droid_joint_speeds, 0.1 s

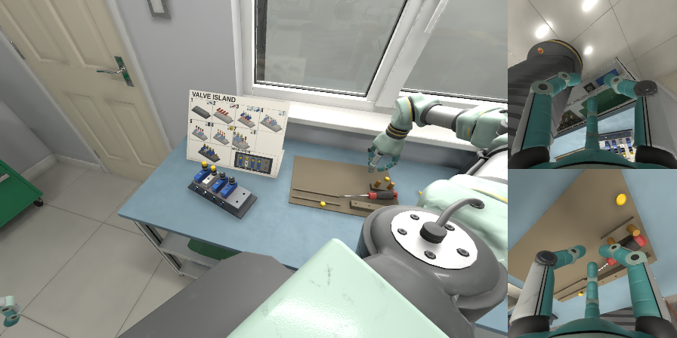R joints 77 101 -97 74 -106 85 -25, 224 -731 865, 0 1 -100, -89 46 1, 24, tips 0 -20 146, 17 10 147, -17 10 147. L joints 87 62 -83 125 -128 116 55, 391 289 960, 0 1 -100, 86 51 0, 41, tips 0 28 146, 25 -14 147, -25 -15 147. Torso joints 358. Base. Head -38 46. Camera 87 -51 1394, 55 -43 -72, -61 -79 0

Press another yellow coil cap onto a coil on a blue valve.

[-0.09, -0.19, -0.37, -1.02, 0.66, -0.26, -0.82, 0.83, 0.000, 0.000, 0.000, 0.000, 0.000, 0.000, 0.000, 0.000, 0.000, 0.00, 0.00, 0.00, 0.00, 0.00, 0.00, 0.00, 0.71, 0.000, 0.000, 0.000, 0.000, 0.000, 0.000, 0.000, 0.000, 0.000, 0.001, 0.000, 0.000, 0.00, 0.00, 0.00]
